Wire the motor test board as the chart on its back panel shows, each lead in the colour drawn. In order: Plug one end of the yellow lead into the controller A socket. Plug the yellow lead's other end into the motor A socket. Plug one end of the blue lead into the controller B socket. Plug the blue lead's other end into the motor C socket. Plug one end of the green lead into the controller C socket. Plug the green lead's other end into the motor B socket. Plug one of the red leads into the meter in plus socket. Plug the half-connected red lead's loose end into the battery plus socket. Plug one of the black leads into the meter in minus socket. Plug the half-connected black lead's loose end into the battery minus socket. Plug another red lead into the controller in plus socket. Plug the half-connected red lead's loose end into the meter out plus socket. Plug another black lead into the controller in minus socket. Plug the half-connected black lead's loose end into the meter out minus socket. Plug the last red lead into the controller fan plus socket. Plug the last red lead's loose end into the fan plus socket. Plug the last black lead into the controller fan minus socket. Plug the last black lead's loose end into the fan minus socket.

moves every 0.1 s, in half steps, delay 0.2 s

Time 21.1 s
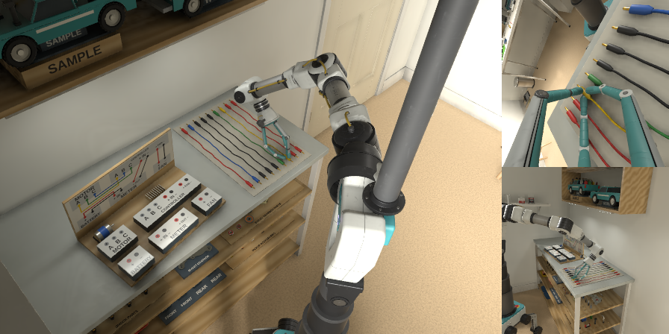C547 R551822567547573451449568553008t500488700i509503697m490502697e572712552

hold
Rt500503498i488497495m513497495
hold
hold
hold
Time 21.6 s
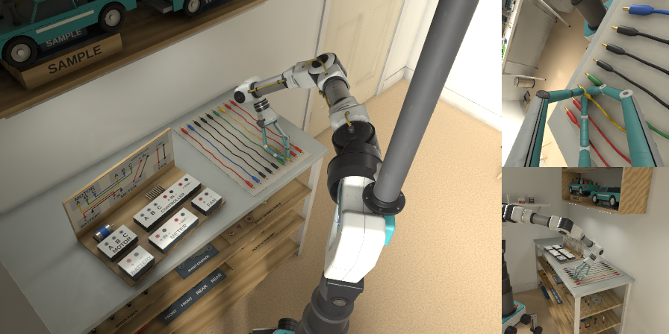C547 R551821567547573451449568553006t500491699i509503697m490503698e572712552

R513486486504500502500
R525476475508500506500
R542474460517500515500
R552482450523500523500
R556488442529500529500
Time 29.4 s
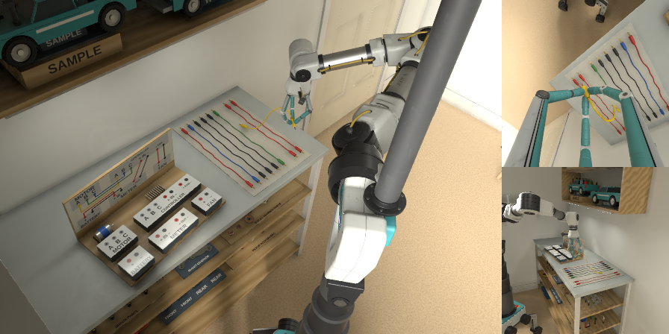C547 R550769566502600506407500537007t500492698i510506699m492505699e632675531

R407408462500470504500t500510497i481491492
R402420444502472504500
R399434430504474504500
R399440424506474504500
R401444418506474504500
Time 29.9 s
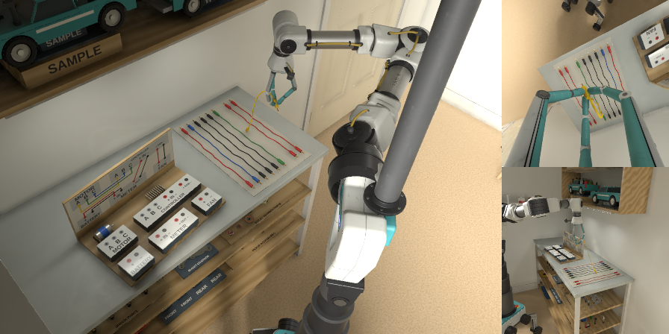C547 R531749561498600504401497516007t500492699i510506699m491505699e621680540

R401446416506474506500
R403448414506476506500
R403452410506476506500
R406456406504476504500
R408462402504476504500
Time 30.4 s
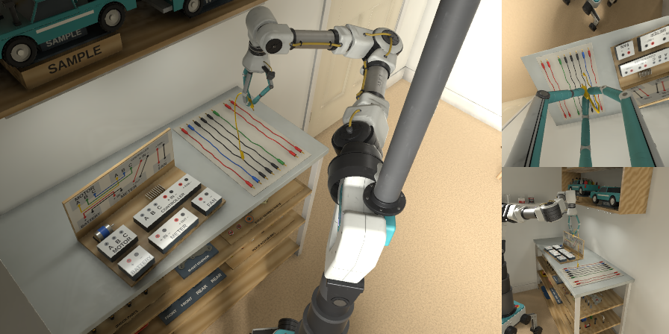C547 R507737543493599508400493495007t500492699i510506699m492505699e599690549

R412466396502476504500e351564510
R416470393502476504500e360542499
R420476389502478504500e376514491
R422482385502478504500e383502483
R427488383500478504500e397486480
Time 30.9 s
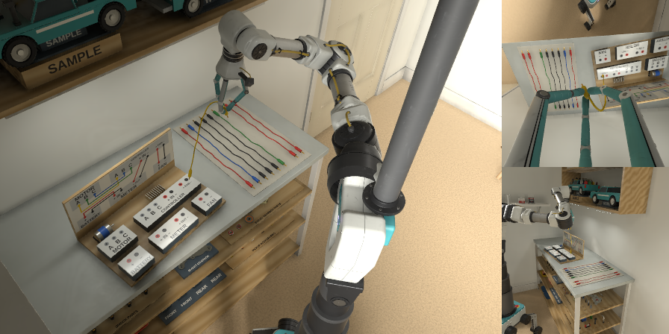C547 R489731524489599508403491479007t500492699i510506699m492505699e566703552

R431490379498478504500e405476476
R435494379498478504500e419462477
R441496376498478504500
R449498372498476504500
R459498368498474502500
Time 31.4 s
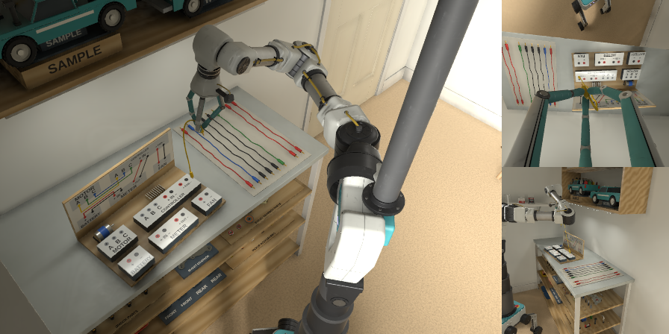C547 R472729499486599506408489464007t500492699i510506699m492505699e543697546

R473500365498470502500
R487500363498468502500
R505502362498468502500t501509497i480491491m517493493
R519504363500468502500e463426469
R533510365500466500500
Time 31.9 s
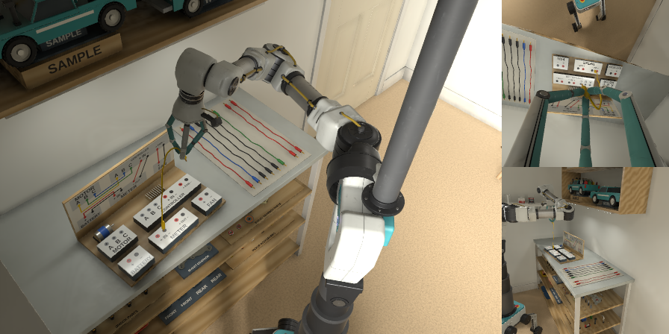C547 R465729471483599502417487445007t500492699i510506699m492505699e522697535

R543516372500466500500
R549536378500464498500
R542558390500462496500
R536584409502464494500
R531606431504466492500
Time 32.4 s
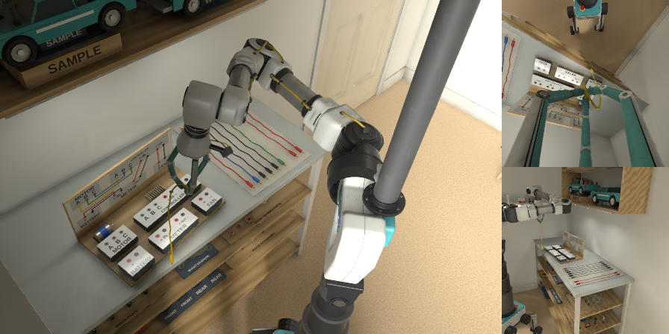C547 R472734443484599499433488426007t500492699i509506699m492506699e511688525

R520622459506470492500
R511630480508474492500
R500634500508478492500e502574502
R492632512506480494500
R477624531504480496500
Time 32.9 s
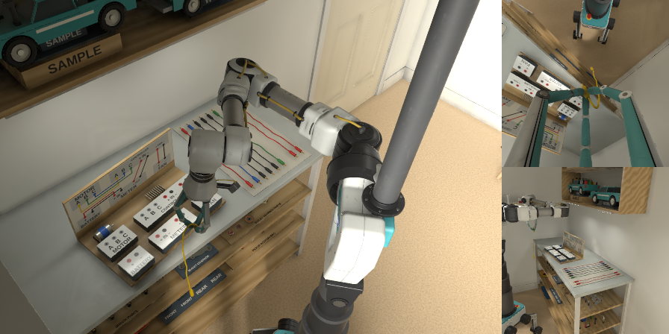C547 R476758432490599500452495413007t500492699i509506699m492506699e505702520

R462614547500482498500
R443592568496484504500
R429572581490488508500e572546559
R416548593488490510500e576532561
R412530597486494511500
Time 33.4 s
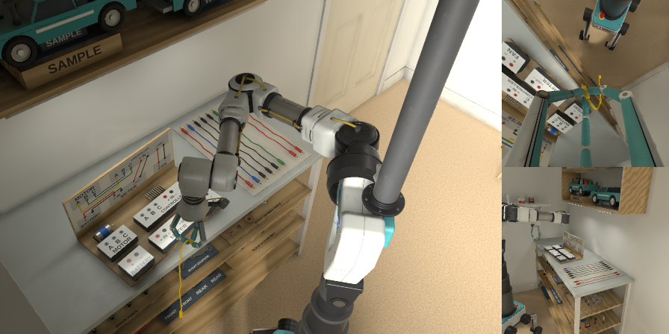C547 R469783442492600500464497407007t500492699i509506699m492506699e513715527

R408518598483494513500
R408514598483496513500
R408514600483496513500
R406516598483496513500
R406518598483494513500
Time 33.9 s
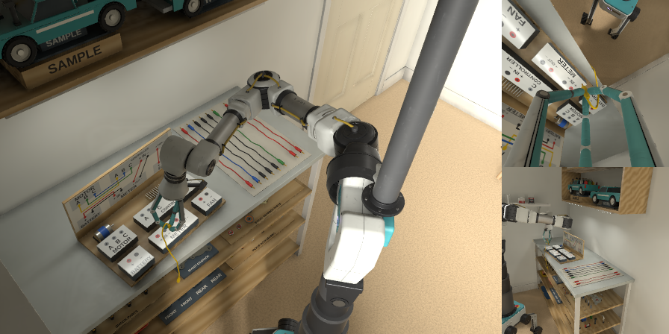C547 R449789462485598487469483406007t500492699i509506699m492506699e526718536

R412522595483494513500
R423532581488496512500t501509497i479492491m516492493
R439544566492498508500e498514496
R458550544e490514492
R471546529
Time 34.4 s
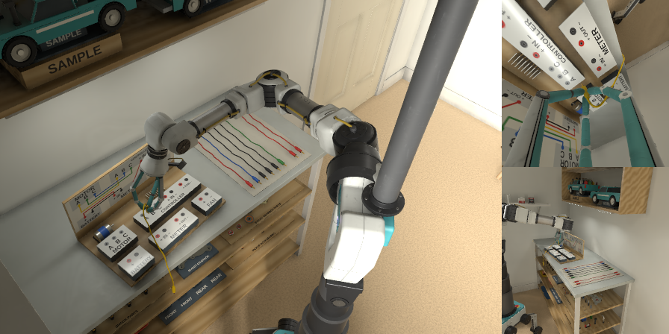C547 R430795482478594475475470408007t500492699i509506699m492506699e530720537

R486530511
hold
hold
hold
hold
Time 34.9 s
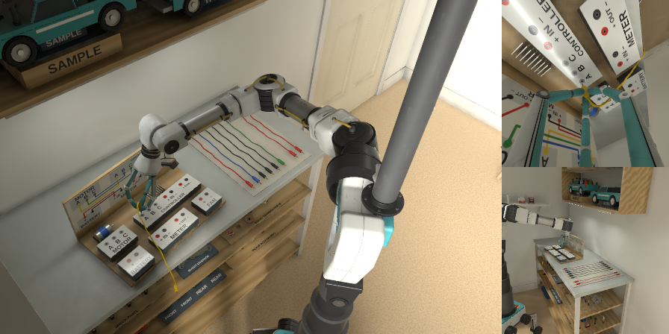C547 R425803487476594474475469408007t500492699i509506699m492506699e528722536

hold
hold
hold
R504496498
hold
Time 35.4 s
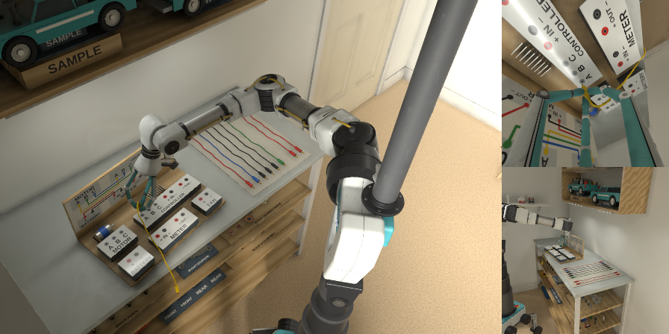C547 R425803487476594474475469408007t500492699i509506699m492506699e528722536

hold
hold
hold
hold
hold
hold
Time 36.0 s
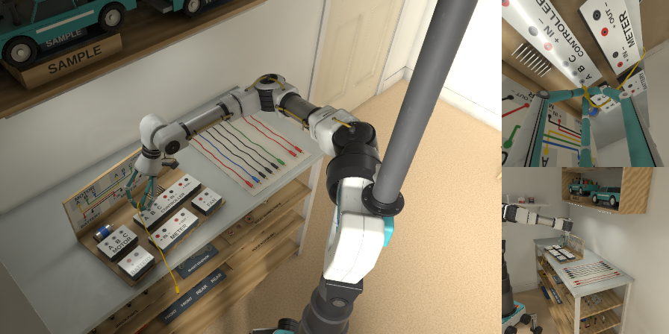C547 R425802487476594474475469408007t500492699i509506699m492506699e528722536

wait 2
R506502502494500502500
R508508504488500502500
R506512504
R502510498
R496508494
R496506492
R498506496
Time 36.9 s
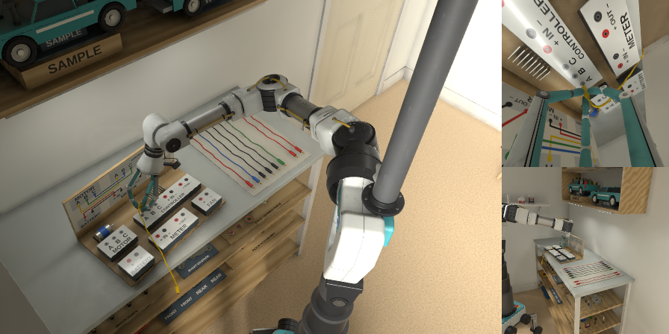C547 R426804487476592469475464410007t500492699i509506699m492506699e530723537

R500506498
R502504498
hold
hold
hold
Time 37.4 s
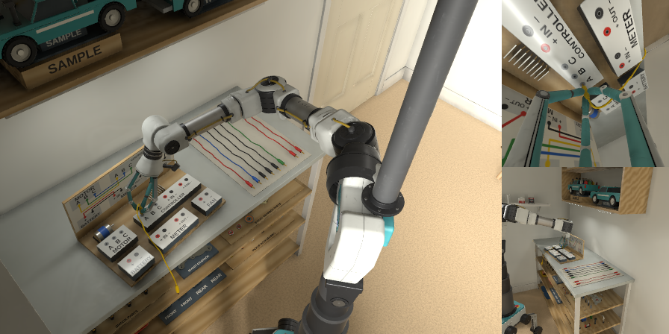C547 R425806487476592469476464410007t500492699i509506699m492506699e529724536

R500500496510500490500t501515495i472487486m524488489
R498498494523500483500t501516494i470486485m526487488
R494496490533500475500t501516494
R494496490537500471500t501515494
R494498490537500471500t501515494
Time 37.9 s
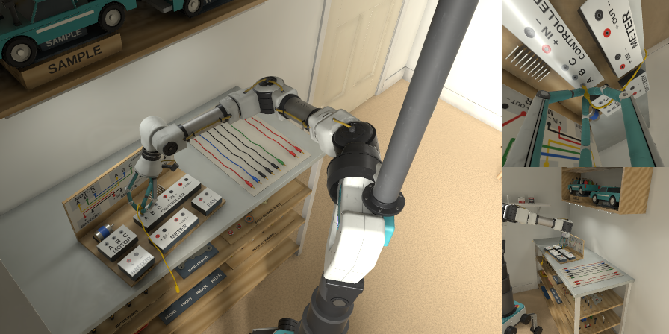C547 R425806487481595476474472408006t500493698i509506699m492505699e523723533

R496500492535500473500t501515494m526487488
R498504494527502481500t501515494
R502510498t501515494m526488488
R506516502
R508522504
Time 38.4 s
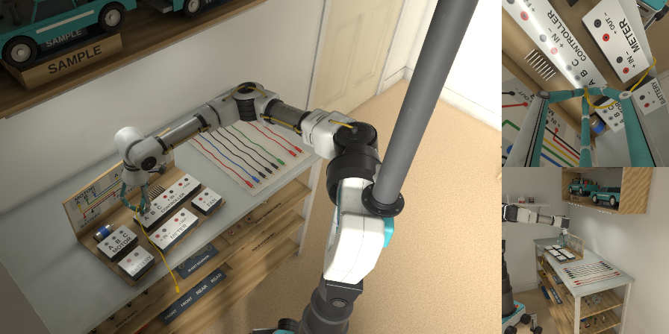C547 R425806486499600499471498404005t500493698i509506699m492505698e510720522

R506524504
R506524502
R506526502
R506530502
Rt501515494i472485486m526490489
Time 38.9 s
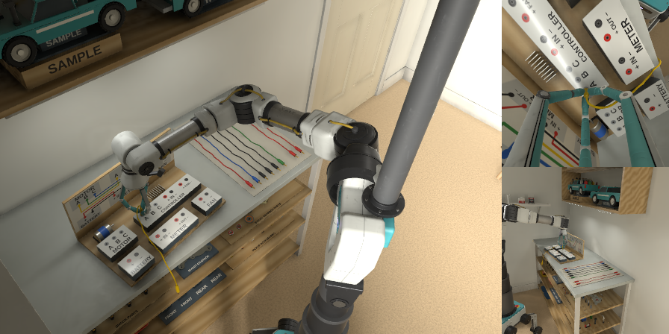C547 R425809487499600500470500404005t500493698i508506698m492504698e510722521

Rt500518492i475484488m524487489
R506520500
hold
hold
R506512500t500509497i487492495m512493495
R504506500t500500501i500500501m501500500
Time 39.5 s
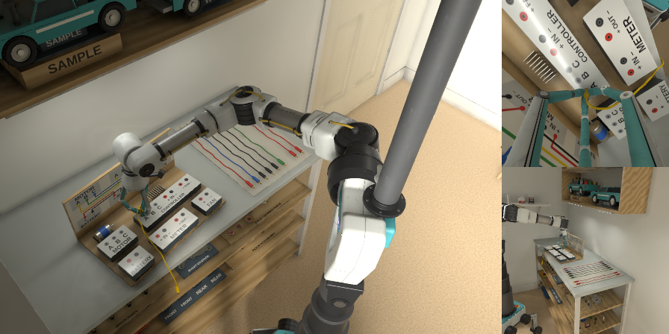C547 R425810487499600500470500404004t500493698i508507698m492503698e509722521

R502496500500500500500t500499500i501500500m500501500e500492502
R504482500t500498500i501500500m499501500
R514454509502506502500t500497499i501500499
R525434521504514502500t500497500i501500500m499501500
R543426528506526502500t500490501i508503500m493505500
R555434522506536502500t500487502i510504501m490507501
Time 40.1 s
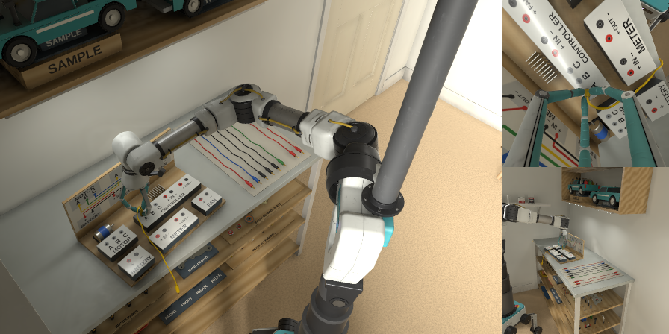C547 R426806488499600501469501405011t500490698i511508698m489505699e511719524

R564452493508542504500
R568470459508546506500t500494501
R571482435508546508500t500498500e517500515
R571486425508546508500e508502506
R571488423508546508500
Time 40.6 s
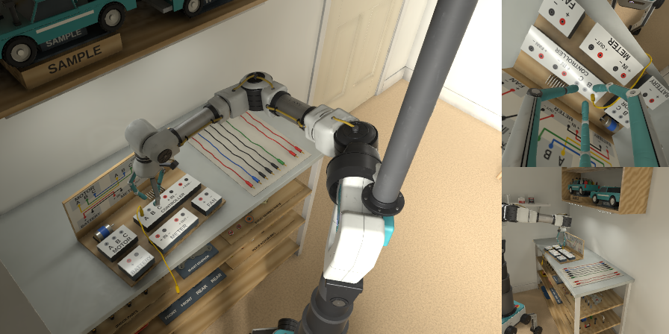C547 R437796488497600506444503417035t500476700i521512699m479512699e519716531

R571488421506546508500
R569488421506546508500
R569488421506546508500
R563492420508546508500
R559500418508546508500
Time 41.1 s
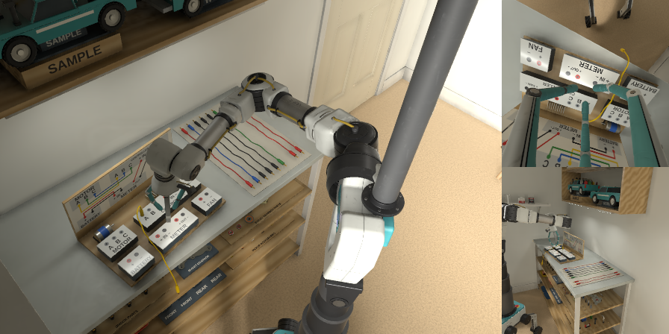C547 R452793472493599513419502441035t500476699i521512699m479512699e518718530

R549508416506546510500
R543516412506546510500e458528450
R532524409506544512500e452524442
R526532405505544514500e443508432
R520536405505544516500e437492425
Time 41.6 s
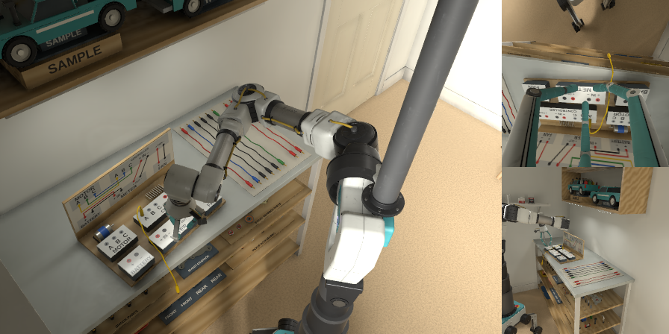C547 R463795455492597521404498471035t500476699i521512699m479512699e509724520

R518538405505544516500e437492417
R516540407503544516500e441492414
R516544411503544516500e449508410
R511552418503544516500e461526412
R509564426503544516500e469530415
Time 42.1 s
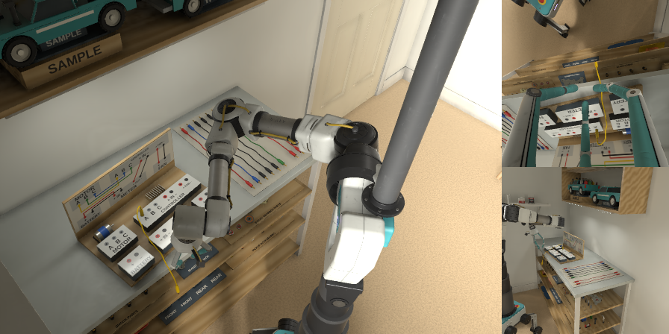C547 R466803436489595528401488503035t500476699i521512699m479512699e495723501

R504580440503544518500e477530421
R502594452503544518500e487542427
R497610468503542520500e500560438
R493620478503540520500
R490624490503538520500
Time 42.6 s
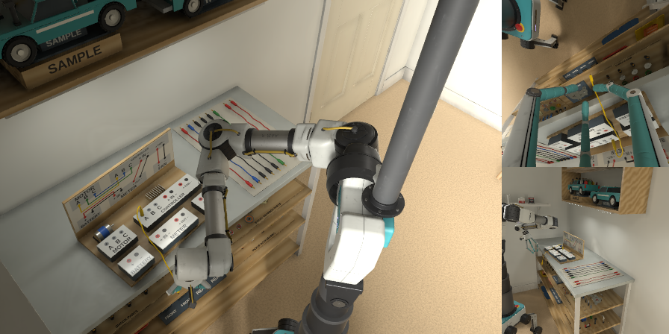C547 R467819423488593535409475534035t500476699i521512699m479512699e490732484

R490620496503534518500
R490600500501528514500
R492576500502520512500e517542477
R496542500500512508500
hold
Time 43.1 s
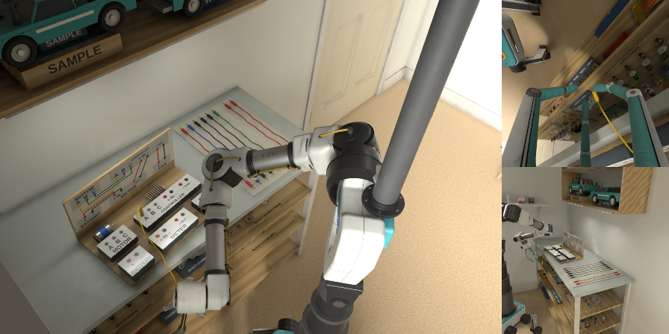C547 R465844422487590541425464555035t500476699i521512699m479512699e495747475

hold
hold
hold
hold
hold
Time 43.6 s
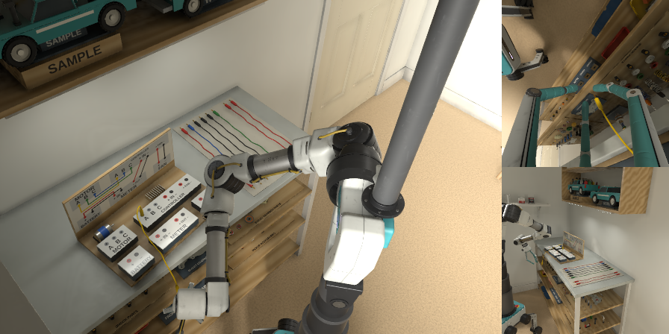C547 R464847422486590542428462558035t500476699i521512699m479512699e495748474

R500500510500496498500i500499500
R499504524502490496500
R498508546502482492500
R496510560504478490500
R481508567504480490500e502476548
R468504563502484492500e498474540
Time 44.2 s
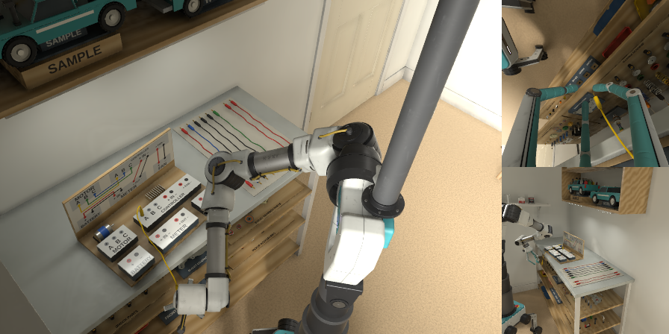C547 R464849428486590542422464551035t500476699i521512699m479512699e496747479

R460498550e497476530
R465498533
R477496517
hold
hold
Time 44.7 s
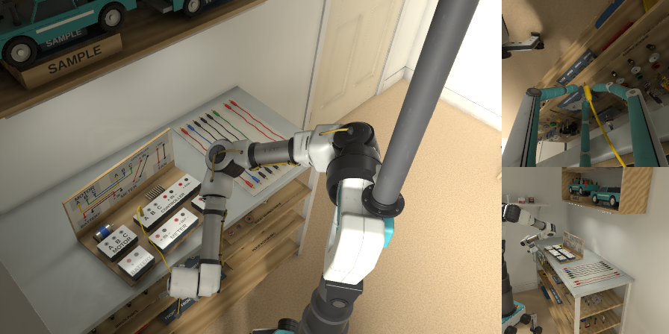C547 R457849439486590541417467545035t500476699i521512699m479512699e496743485

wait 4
Rt500505500i496498500m504498500
hold
Rt500505500i496498500m504498500
Rt500505500i496498500m504498500
Rt500505500i496498500m504498500
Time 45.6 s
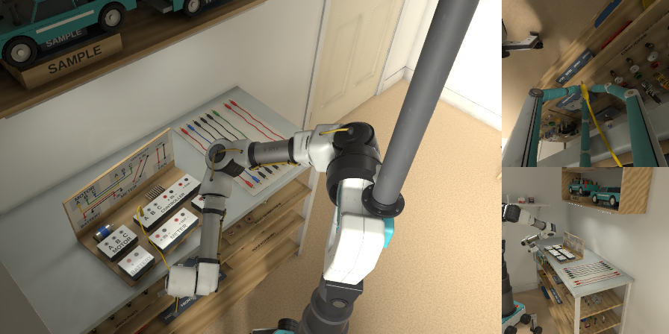C547 R456849439486590541417467545026t500481699i517510699m483510699e496743485

Rt500505500i496498500m504498500
Rt500505500i496498500m504498500
Rt500505500i496498500m504498500
Rt500505500i496498500m504497500
Rt500499500i500499500m504497500
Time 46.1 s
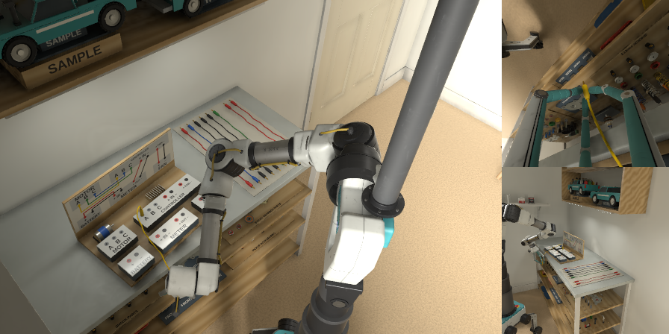C547 R457849439486590541417467545012t500489700i511507700m489507699e496743485

Rt500499500i501500500m504497500
Rt500504499i496497499m502499499
Rt500510497i489494496m508496496
Rt500511496i486492495m511494495
hold
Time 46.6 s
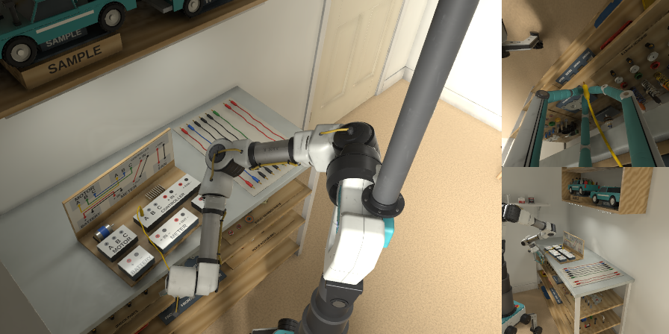C547 R457849439486590541417467545008t500491699i511507700m492504699e496743485

hold
hold
Ri487491494
hold
hold
hold
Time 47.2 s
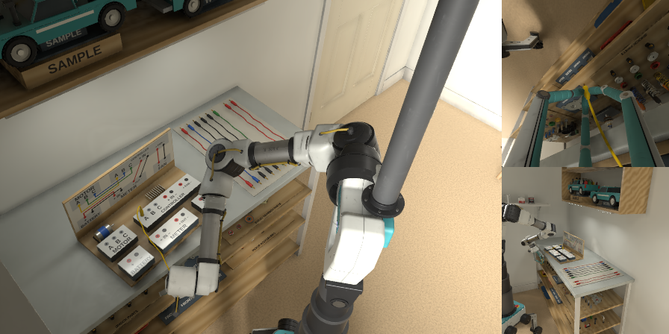C547 R457849439486590541417467545006t500492699i510507700m493504699e496743485

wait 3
R513484486500498500500
R521466475500496500500m510496496
R519432469500488500500
R507402472498482498500e481446517
R493376480498474498500e479424529
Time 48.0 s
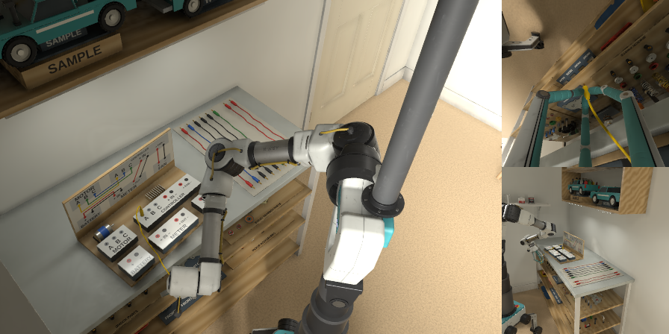C547 R459845436485590541416467543006t500492699i511507700m493504699e495741485

R484364487498470498500e481414537
R482362489496468498500e485414537
R482362489496468498500e489414538
R480362489496468498500e493412536
R476362491498468498500e497414534
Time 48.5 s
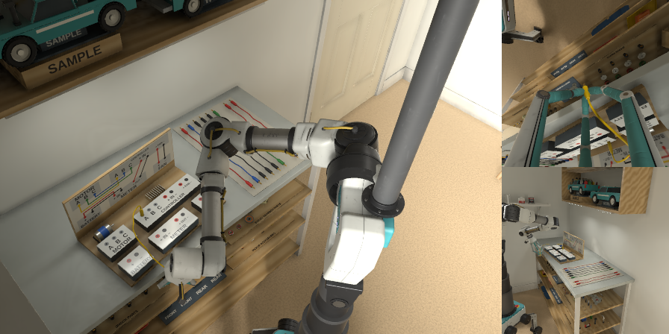C547 R455817433478591534408468525006t500492699i511507700m493504699e491724493

R462370501498466498500e503416536
R445382512496466498500i486492494e510418544
R421410531496466498500
R400440546496468498500
R388470558498470498500
